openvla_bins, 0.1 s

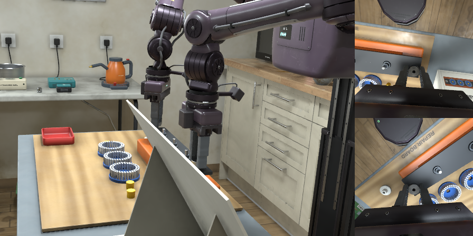R -59 11 1278, -5 97 24, -21 23 -95, 27. L 45 91 985, -5 97 25, 37 25 -90, 27. Base. Camera 435, 5 -97 -25

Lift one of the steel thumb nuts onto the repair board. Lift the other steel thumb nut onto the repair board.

128 125 127 128 128 128 40 128 125 127 128 128 128 40 128 128 128
